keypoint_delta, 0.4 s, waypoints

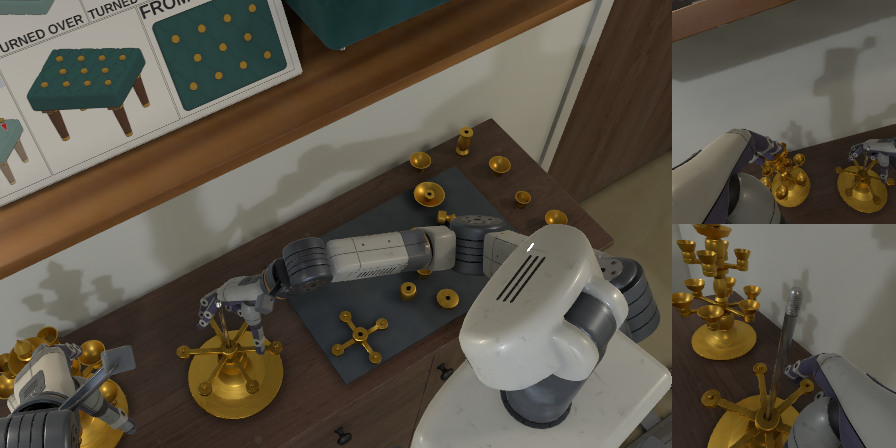R -173 1203 587, -19 90 -39, -89 1 46, 96, tips 15 -12 123, 24 104 125, 6 105 126, -10 40 66, -21 39 60. L -269 830 335, 25 94 24, 68 0 -73, 96, tips 15 12 123, 21 -106 124, 4 -106 125, -13 -107 122, -28 -104 102. Base. Camera 1351, 1 83 56, 100 -1 0

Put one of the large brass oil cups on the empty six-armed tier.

R515499513480501510520501489t500516501i500487501m500487499r500500500l500500500 L501500501497500498497500498 B500499500
